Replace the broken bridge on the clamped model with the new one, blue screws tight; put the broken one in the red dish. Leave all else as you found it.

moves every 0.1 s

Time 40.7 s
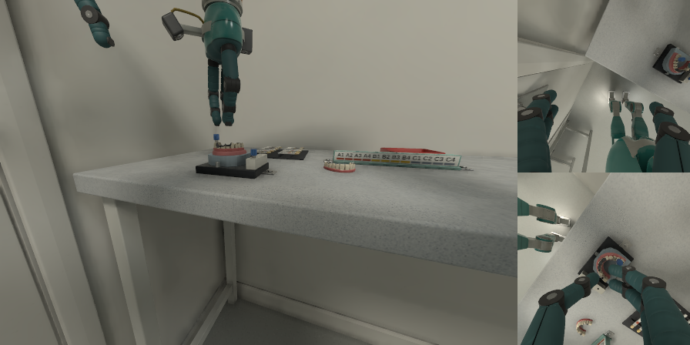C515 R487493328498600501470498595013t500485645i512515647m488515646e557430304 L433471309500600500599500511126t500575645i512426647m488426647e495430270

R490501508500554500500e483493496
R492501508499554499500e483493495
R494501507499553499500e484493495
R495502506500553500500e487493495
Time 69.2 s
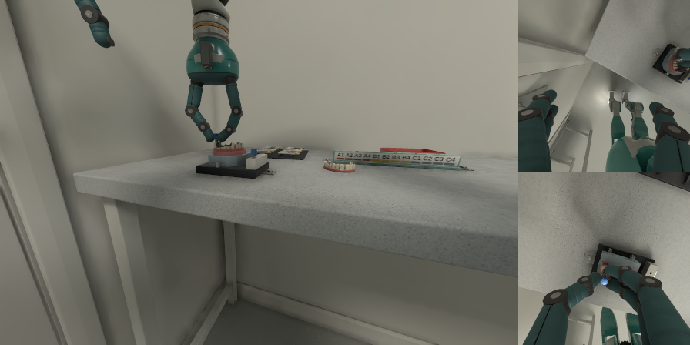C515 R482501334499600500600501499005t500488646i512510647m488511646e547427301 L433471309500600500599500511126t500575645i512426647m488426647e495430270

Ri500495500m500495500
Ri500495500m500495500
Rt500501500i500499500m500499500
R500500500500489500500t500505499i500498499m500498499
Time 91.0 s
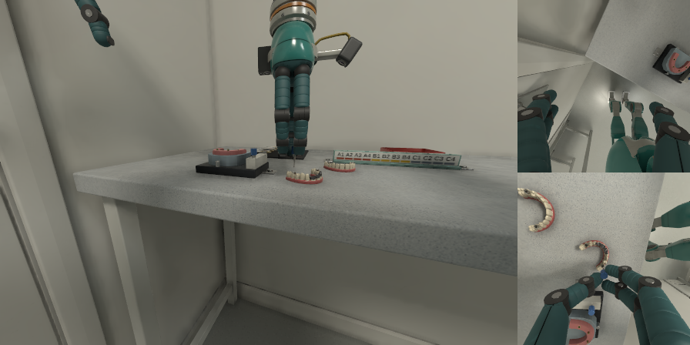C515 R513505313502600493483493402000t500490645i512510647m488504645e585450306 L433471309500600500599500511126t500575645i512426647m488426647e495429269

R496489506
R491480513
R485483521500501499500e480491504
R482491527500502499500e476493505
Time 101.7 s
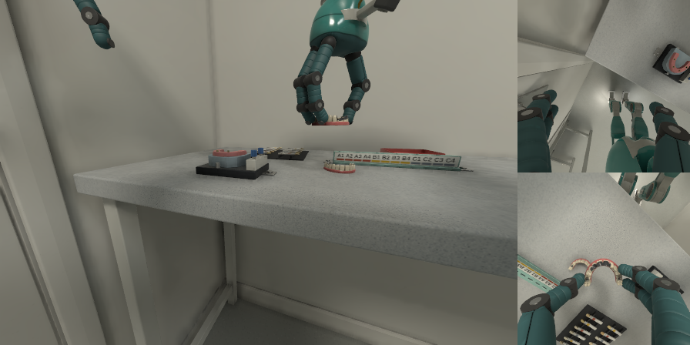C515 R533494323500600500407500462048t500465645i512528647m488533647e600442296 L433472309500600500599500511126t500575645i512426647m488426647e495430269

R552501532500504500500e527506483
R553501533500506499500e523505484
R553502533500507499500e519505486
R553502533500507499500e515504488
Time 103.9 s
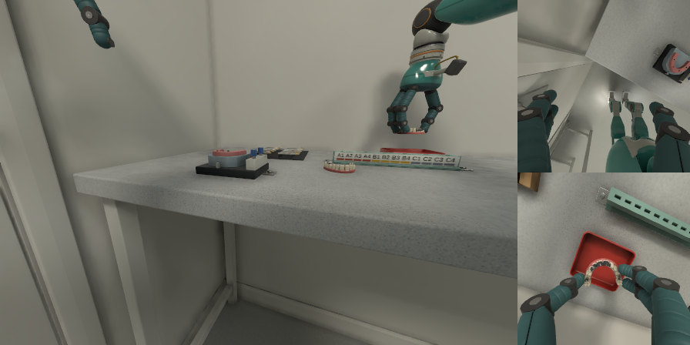C515 R601497364500600500401500490048t500465645i512528647m488533647e610450292 L433472309500600500599500511126t500575645i512426647m488426647e495430269

R501513501500501501500
R503525502500502501500
R504530501
R502527500
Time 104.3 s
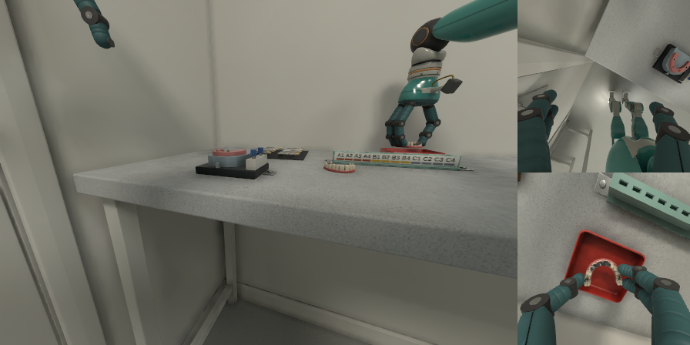C515 R602508365500600500400500491048t500465645i512528647m488533647e611453292 L433472309500600500599500511126t500575645i512426647m488426647e495430269

R501520500
R500513500
R500507500
R500502500
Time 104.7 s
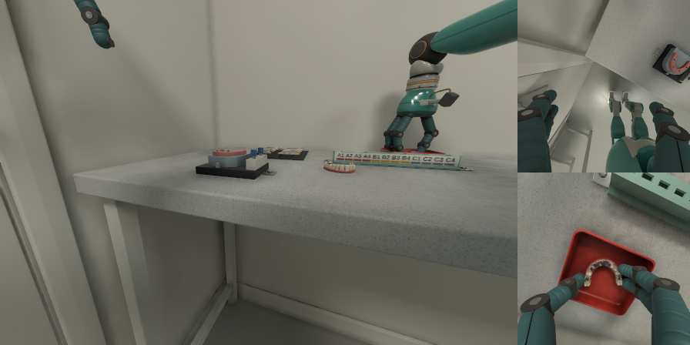C515 R602513365500600500400500491048t500465645i512528647m488533647e612456292 L433472309500600500599500511126t500575645i512426647m488426647e495430269

hold
hold
R500501500
R500502500
R500503500
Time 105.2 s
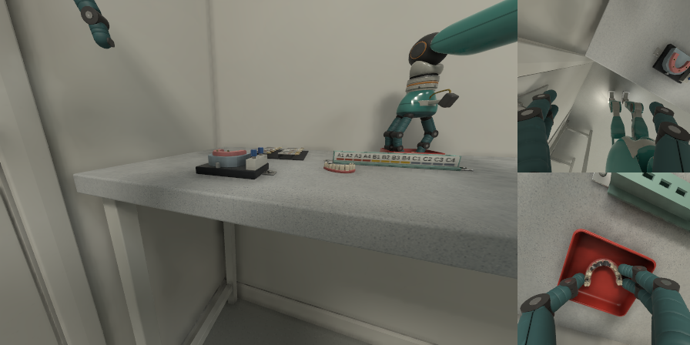C515 R602513365500600500400500491048t500465645i512528647m488533647e612456292 L433472309500600500599500511126t500575645i512426647m488426647e495430269

R500503500
R500500500
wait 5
Rt500505499i500496499m500496499
Rt500502500i500499500m500499500
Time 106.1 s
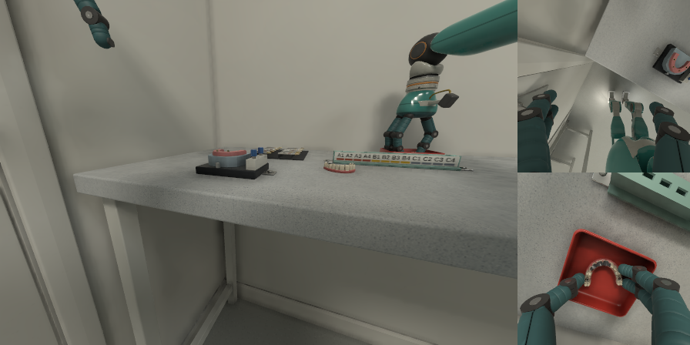C515 R602513365500600500400500491049t500465645i512528646m488533646e612456292 L433472309500600500599500511126t500575645i512426647m488426647e495430269

Rt500499500i500501500m500501500
Rt500498500i500502500m500502500
Rt500498500i500502500m500502500
hold
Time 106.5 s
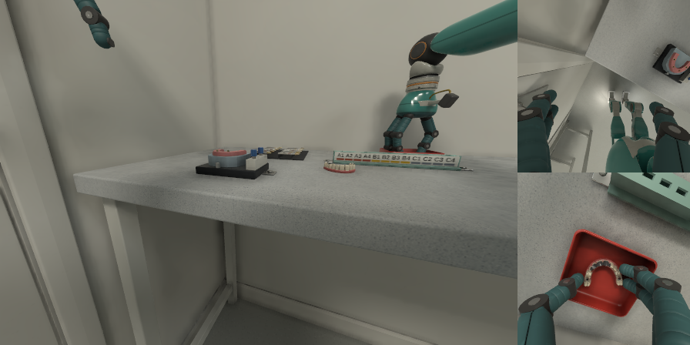C515 R602513365500600500400500491053t500462646i512530647m488535646e612456292 L433472309500600500599500511126t500575645i512426647m488426647e495430269

hold
R500499500t500501500m500501500
R500498500
R500492500i500505500m500499500
R500484500m500499500
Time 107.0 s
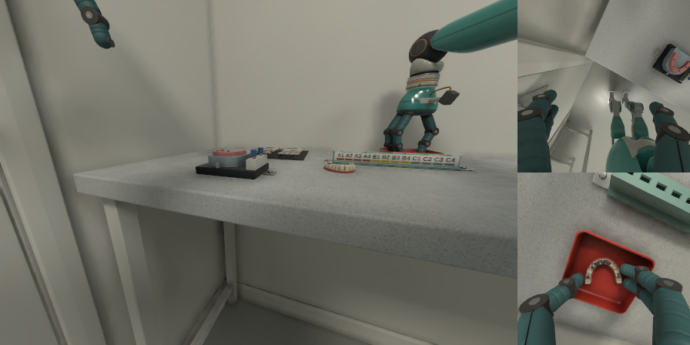C515 R602511365500600500400500491053t500463646i512532647m488535646e612456292 L433472309500600500599500511126t500575645i512426647m488426647e495430269

R499472499
R495465497500501500500t500497500i500506500m500504500
R486468493t500491500i500510500m500510500
R475478486500501500500
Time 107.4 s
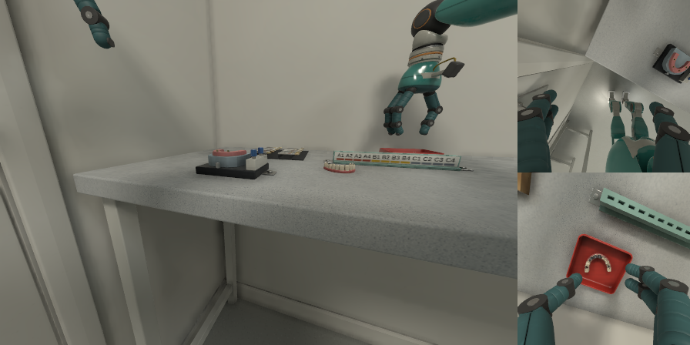C515 R598498363499600500400499492065t500458646i512540647m488540647e611451291 L433472309500600500599500511126t500575645i512426647m488426647e495430269

R462490479500502500500
R452497474500503500500i500503500e506492492
R447501471500504500500
R447501470500506500500
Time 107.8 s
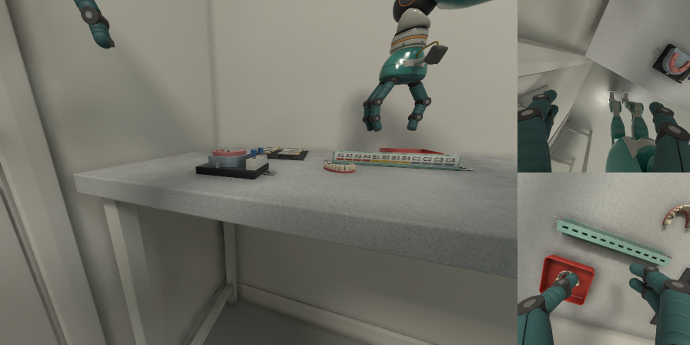C515 R577496351500600501400500498073t500455646i512544647m488544646e614448288 L433472309500600500599500511126t500575645i512426647m488426647e495430269

R446501470499507501500
R446501470499507501500
R447501471500507501500e489494508
R449502472500506501500e486493510
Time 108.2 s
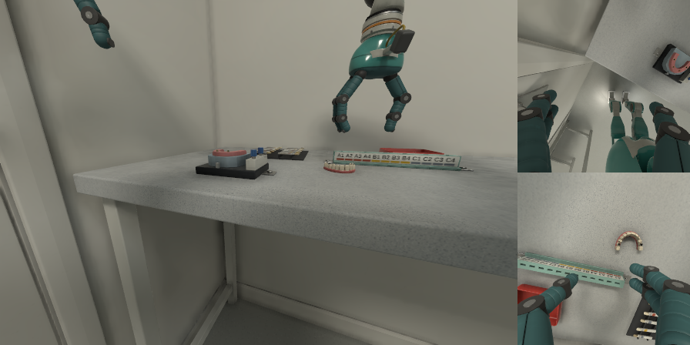C515 R553497338500600501400500508073t500455646i512544647m488545646e610447290 L433472309500600500599500511126t500575645i512426647m488426647e495430269

R457507476499505500500
R467512481499504500500
R481515489
R493514496500501501500
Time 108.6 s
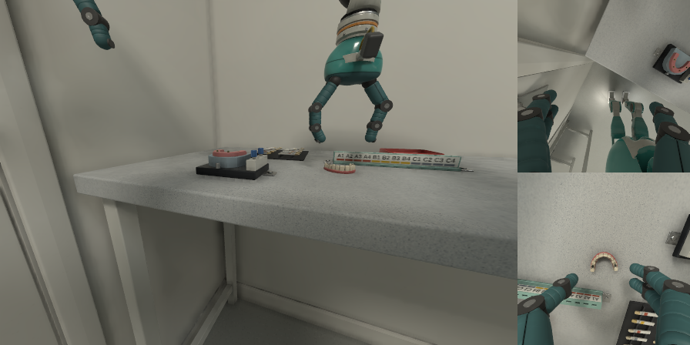C515 R542502331501600500401501513073t500455646i512545647m488545646e605447294 L433472309500600500599500511126t500575645i512426647m488426647e495430269

R498509499
hold
R500500500
hold
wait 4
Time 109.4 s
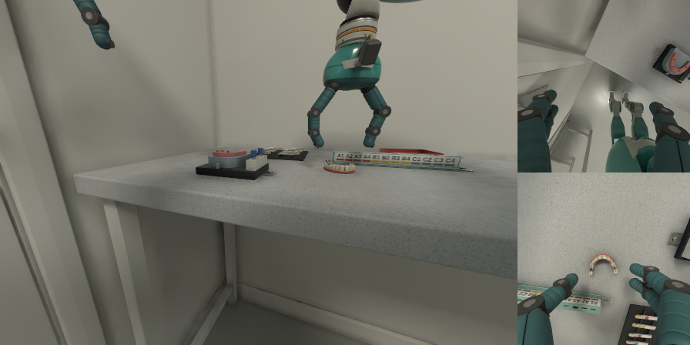C515 R541504331500600500401500513073t500455646i512545647m488545646e605448295 L433472309500600500599500511126t500575645i512426647m488426647e495430269

R501509502t500503500i500498500m500498500
R502518503t500506500i500496500m500495500
R502520503500499500500t500502500i500498500m500498500
R501518501t500499500
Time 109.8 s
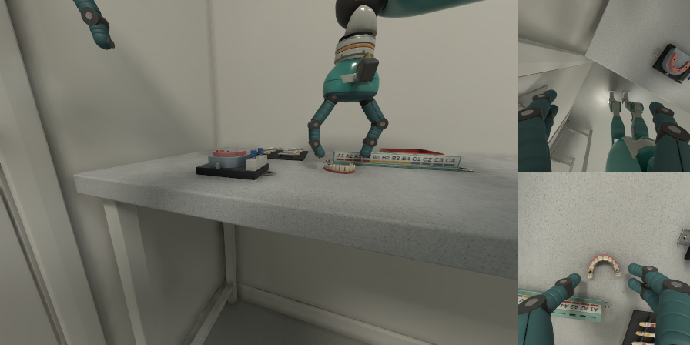C515 R542510332500600500401500513066t500458646i512542647m488542646e606451295 L433472309500600500599500511126t500575645i512426647m488426647e495430269

R500514500i500501500m500501500
R500509500
R500505500
hold
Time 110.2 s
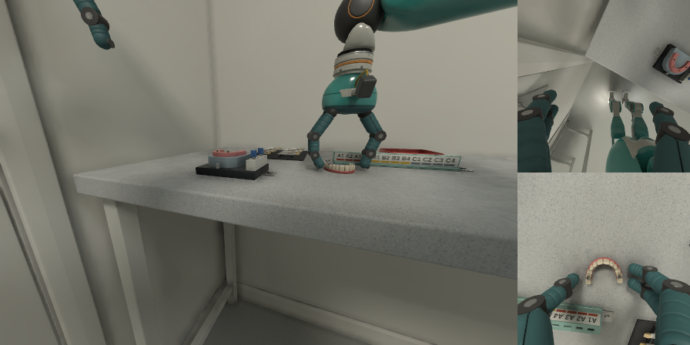C515 R542514332500600500401500512069t500456646i512543647m488542646e606453295 L433472309500600500599500511126t500575645i512426647m488426647e495430269

R500500500
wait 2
R500501500
R500502500
R500503500
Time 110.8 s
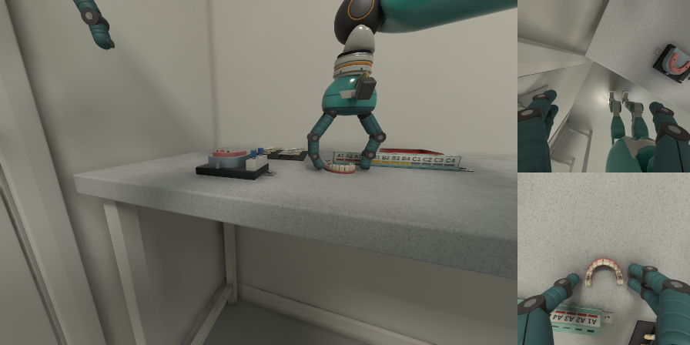C515 R542515332500600500401500512069t500456646i512543647m488542646e606453296 L433472309500600500599500511126t500575645i512426647m488426647e495430269

R500503500
R500503500
R500503500
R500500500
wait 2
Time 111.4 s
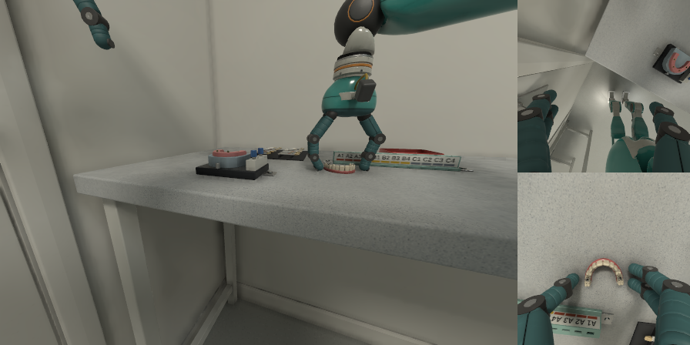C515 R542515332500600500401500512069t500456646i512543647m488542646e606453296 L433472309500600500599500511126t500575645i512426647m488426647e495430269

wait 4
R500499500t500504500i500496500m500496500
Rt500505500i500495500m500495500
Rt500505500i500495500m500495500
Rt500505500i500495500m500495500
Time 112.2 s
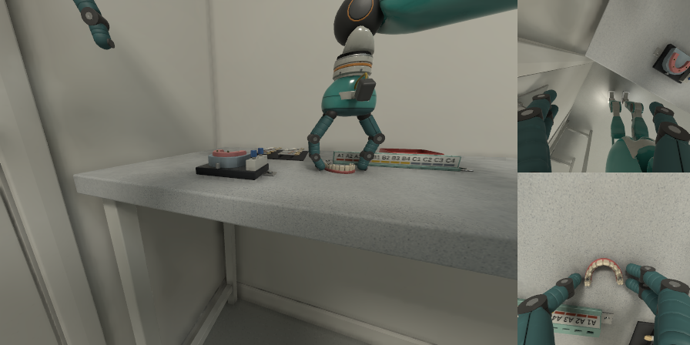C515 R542515332500600500401500512061t500460646i512539647m488538646e606453296 L433472309500600500599500511126t500575645i512426647m488426647e495430269

Rt500505500i500495500m500495500
Rt500505500i500495500m500495500
Rt500505500i500495500m500495500
Rt500501500i500495500m500500501
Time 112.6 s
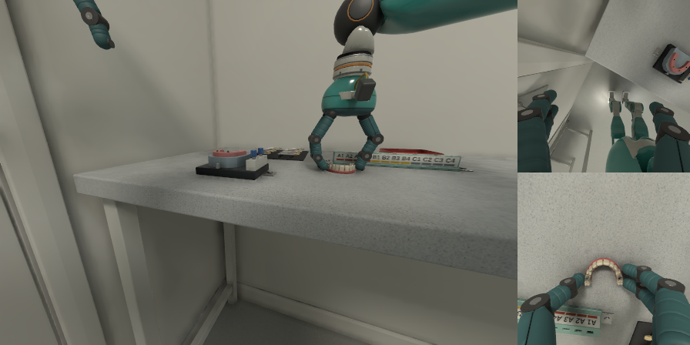C515 R542515332500600500401500512052t500465646i512534647m488534647e606453296 L433472309500600500599500511126t500575645i512426647m488426647e495430269

Ri500495500
Rt500499500i500495500
Ri500495500m500499500
Rt500503499i500499499m500498499
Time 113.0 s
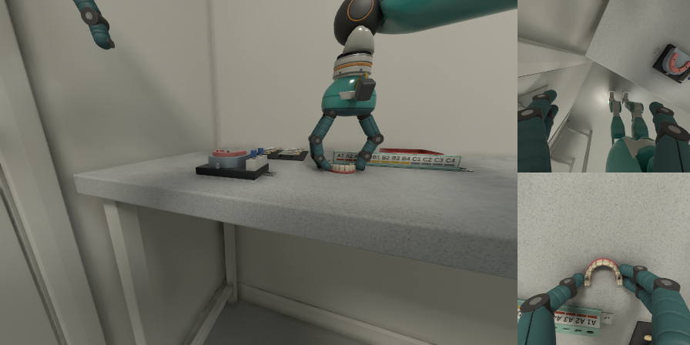C515 R542515332500600500401500512051t500464646i512529647m488535647e606453296 L433472309500600500599500511126t500575645i512426647m488426647e495430269

Rt500508499i500498499m500495499
Rt500509499i500497499m500494499
Ri500496499m500495499
Rt500507499i500494499m500494499
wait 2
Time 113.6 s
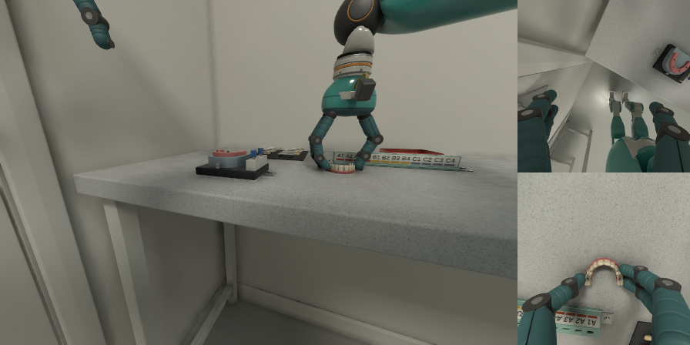C515 R542515332500600500401500512048t500466646i512530646m488534647e606453296 L433472309500600500599500511126t500575645i512426647m488426647e495430269

R500494500
R500485500
R500472500
R499462500
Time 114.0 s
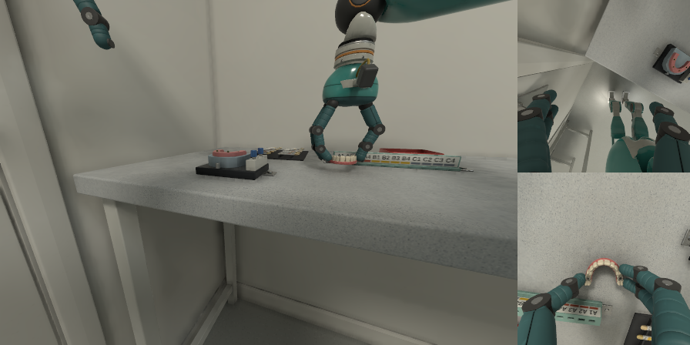C515 R542508332500600500401500512048t500466646i512529646m488534647e606451295 L433472309500600500599500511126t500575645i512426647m488426647e495430269

R495461501500501500500
R487466501500502500500
R473479502500504500500e476488512
R459491504500505500500
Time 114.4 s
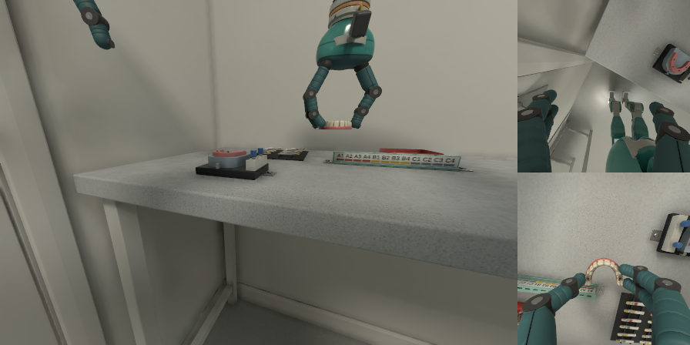C515 R536494333500600500401500516048t500466646i512529646m488534647e600445297 L433472309500600500599500511126t500575645i512426647m488426647e495430269

R447499505499506500500
R441502505500507500500
R439502505500508501500e446497518
R441502504500508501500
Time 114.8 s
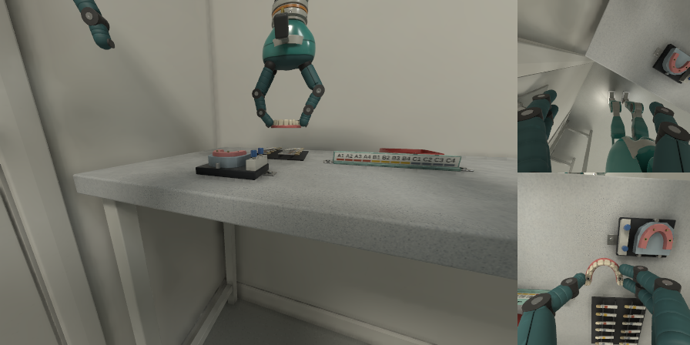C515 R511494335500600499403500526048t500466646i512529646m488534647e579445306 L433472309500600500599500511126t500575645i512426647m488426647e495430269

R448501503500506500500
R456502503500505500500
R469501503
R481501502501502501500
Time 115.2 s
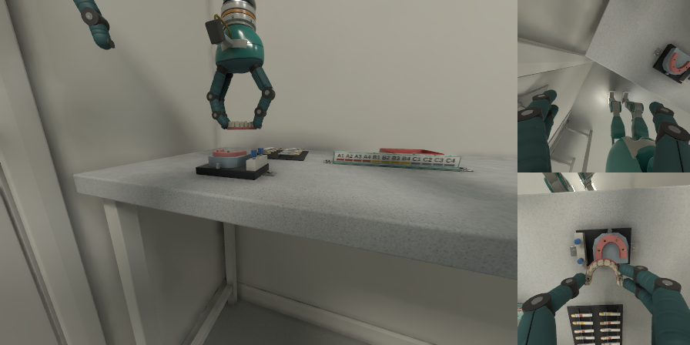C515 R492495337500600499406501533048t500466646i512529646m488534647e560445309 L433472309500600500599500511126t500575645i512426647m488426647e495430269

R491500501
hold
R500500500
hold
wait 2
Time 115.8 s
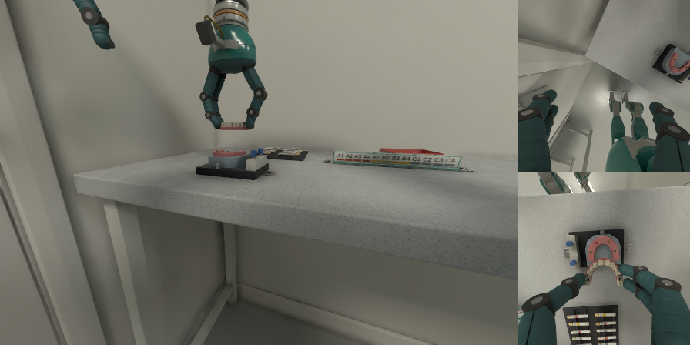C515 R490495337500600500406500534048t500466646i512529646m488534647e558445309 L433472309500600500599500511126t500575645i512426647m488426647e495430269

hold
hold
R497507492500498500500
R494513485500496501500
R495516486500496501500
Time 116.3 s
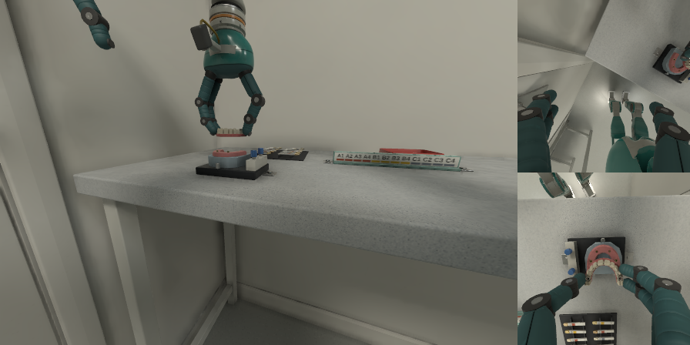C515 R488499333499600500405499530048t500466646i512529646m488534647e558447310 L433472309500600500599500511126t500575645i512426647m488426647e495430269

R497515490e502504501
R498513494499499500500e499503501
R499508498
hold
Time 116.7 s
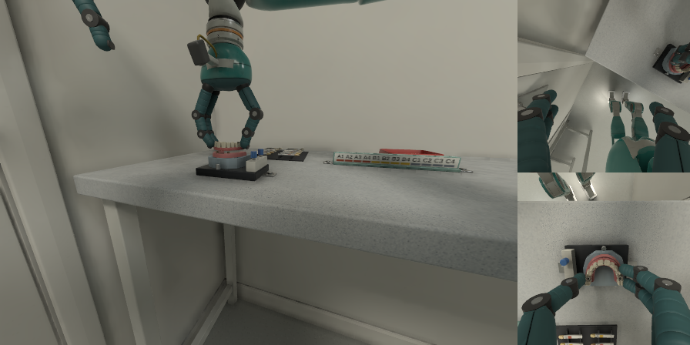C515 R487504331499600499404499529048t500466646i512529646m488534647e559449310 L433472309500600500599500511126t500575645i512426647m488426647e495430269

R500501500
hold
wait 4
R500502500
R500503500
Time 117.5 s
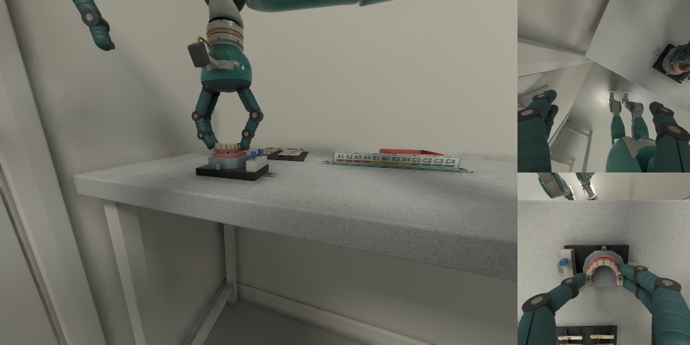C515 R487505331499600499404499529048t500466646i512529646m488534647e559449310 L433472309500600500599500511126t500575645i512426647m488426647e495430269

R500504500
R499504500
hold
R500500500
hold
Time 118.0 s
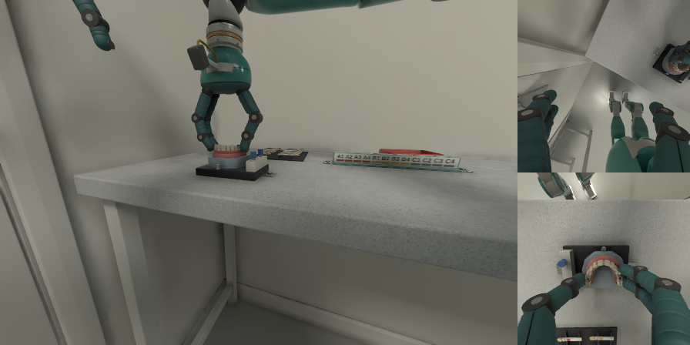C515 R487505331499600499404499529048t500466646i512529646m488534647e559450310 L433472309500600500599500511126t500575645i512426647m488426647e495430269

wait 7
Rt500504500i500498500m500497500
Rt500499500i500499500m500499500
R500500500t500498500i500501500m500502500
Rt500497500i500503500m500503500
Rt500497500i500504500m500504500
Rt500497500i500504500
Ri500505500m500501500
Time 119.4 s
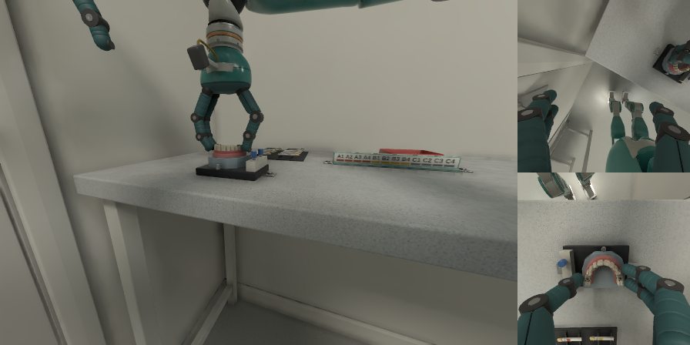C515 R487505331499600499404499529057t500462646i512533647m488538647e559450310 L433472309500600500599500511126t500575645i512426647m488426647e495430269

hold
Ri500503500
Ri500502500
R500494500500499500500t500509500i500491500m500491500
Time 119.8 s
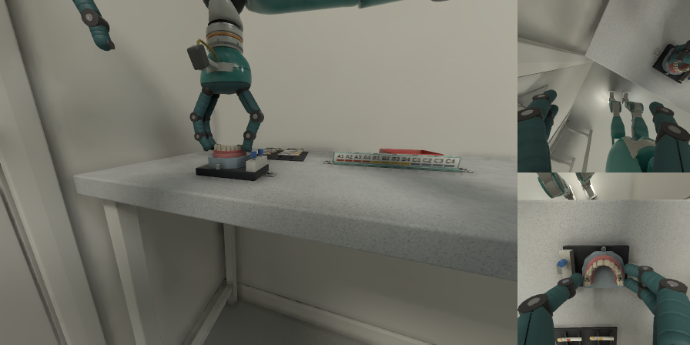C515 R487505331499600499404499529059t500461646i512537647m488538647e559450310 L433472309500600500599500511126t500575645i512426647m488426647e495430269

R500485500500497500500t500512500i500488500m500488500
R501480500500487500500t500512500i500488500m500488500
R502483499500470501500t500513500i500488500m500487500
R504488497500456502500t500513500i500488500m500487500
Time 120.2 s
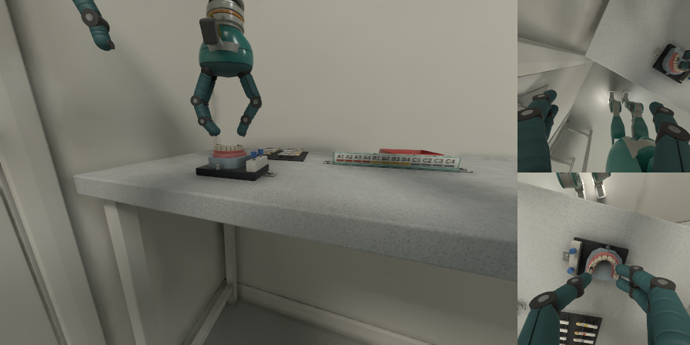C515 R488497331498600499400498497029t500476646i512523647m488523647e559448310 L433472309500600500599500511126t500575645i512426647m488426647e495430269

R509494494499450501500t500503499i500498499m500498499e509502500
R513498490499448501500t500506498i500495499m500495499e512503501
R516500487498447501500t500501500i500499500m500498500e516505501
R516501487498447501500t500505499i500496499m500495499e514506500
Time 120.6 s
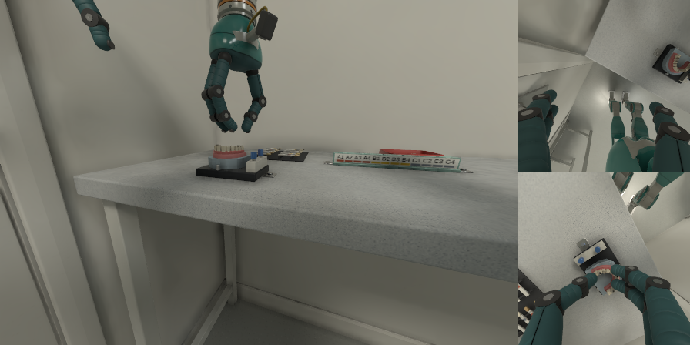C515 R493497327499600496424496435019t500482645i512518646m488518646e564450310 L433472309500600500599500511126t500575645i512426647m488426647e495430269

R515502488498447500500t500506499i500495499m500494499e509508501
R511500491499452500500t500502500i500498500m500497500e507505500
R507501494499461499500m500499500
R503500496499474499500t500503499i500498499m500497499
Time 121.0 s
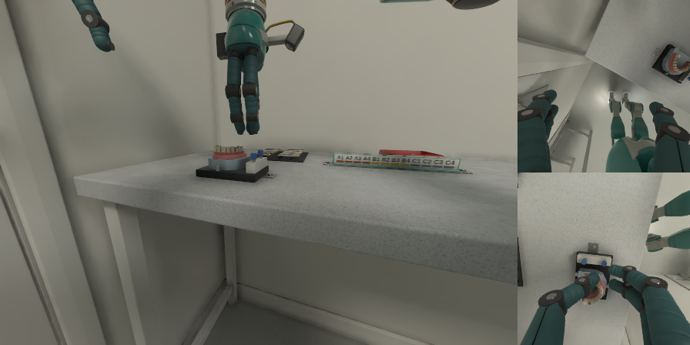C515 R498498322504600494489494401012t500485645i512515646m488514646e567452310 L433473309500600500599500511126t500575645i512426647m488426647e495430269

R501502498499488500500t500500501i500501500m500499500
Rt500499501i500500501m500501501
hold
hold
R500500500t500499500
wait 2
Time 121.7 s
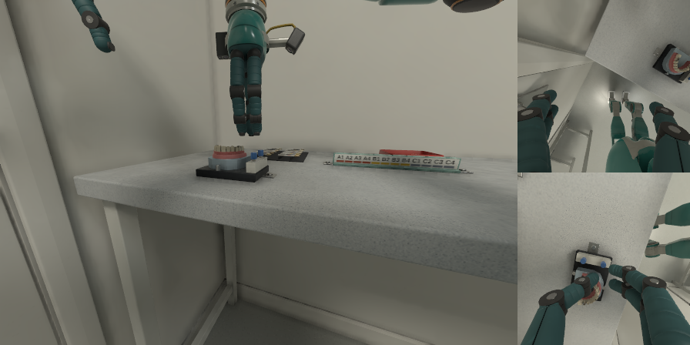C515 R498498322504600494495494400013t500485645i512515647m488514647e567453310 L433473309500600500599500511126t500575645i512426647m488426647e495430269

R500509499
R500517498
R500520499
R500518499
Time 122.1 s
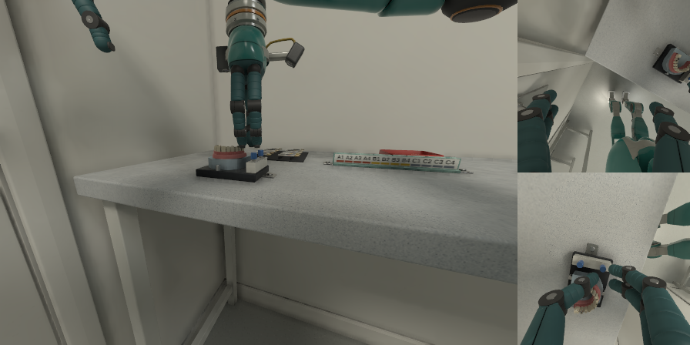C515 R498503322504600494495494400013t500484645i512515647m488514647e568456311 L433473309500600500599500511126t500575645i512426647m488426647e495430269

R500514499
R500509500500500499500t500504500i500495500m500495500
R500505500t500505500
Rt500505500i500494500m500494500
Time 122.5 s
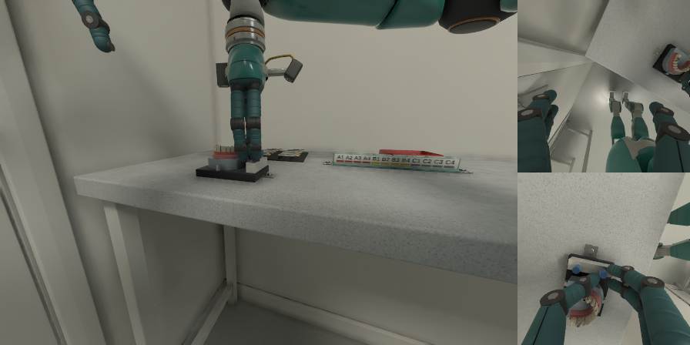C515 R498508321505600493495494400007t500487645i512512647m488512647e568459311 L433473309500600500599500511126t500575645i512426647m488426647e495430269

Rt500505500i500494500m500494500
Rt500500499i500499500m500494500
Rt500502499i500497499m500499499
Rt500505497i500495497m500498498
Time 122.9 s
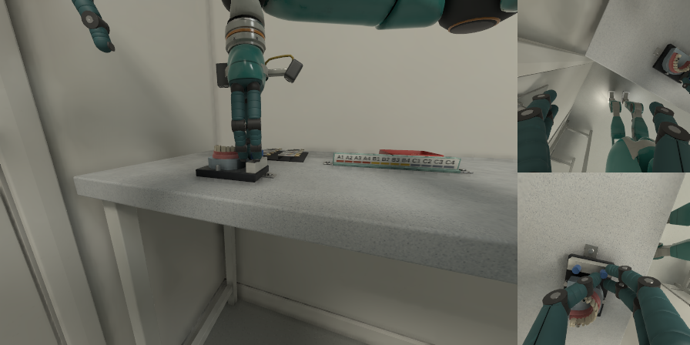C515 R498508321505600494495494400003t500488645i512510648m488506647e568459311 L433473309500600500599500511126t500575645i512426647m488426647e495430269

Rt500506498
Rt500506498i500495498m500498499
hold
Ri500494498
